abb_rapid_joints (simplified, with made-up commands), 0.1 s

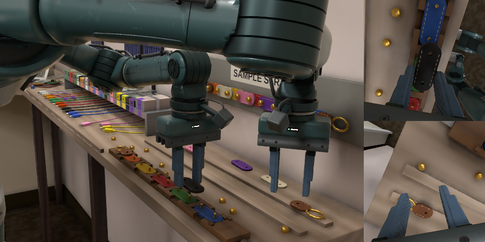R joints 84 54 -98 98 -95 77 3, 467 -276 64, 0 0 -100, -67 74 1, 41. L joints 60 -8 -79 84 59 -100 -4, 354 -125 49, -1 1 -100, -100 0 1, 28. Torso joints 458. Base. Camera -30 -787 359, 47 84 -25, 87 -49 0
T_ROB_R: MoveAbsJ [83.8,54.1,-98.4,98.2,-95.3,77.3,2.8], v10, fine, tool0;
T_ROB_R: g_MoveTo 41.3;
T_ROB_L: MoveAbsJ [60.2,-7.7,-79.3,83.6,58.8,-100.4,-4.4], v10, fine, tool0;
T_ROB_L: g_MoveTo 28.2;
Set_torso [457.6];
Set_base [0.0,0.0,0.0];

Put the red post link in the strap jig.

T_ROB_R: MoveAbsJ [83.9,53.9,-98.4,98.1,-95.3,77.4,2.9], v80, fine, tool0;
T_ROB_L: MoveAbsJ [60.1,-7.5,-79.3,83.8,58.8,-100.4,-4.5], v80, fine, tool0;
T_ROB_L: g_MoveTo 27.1;
Set_base [0.3,-12.4,0.0];
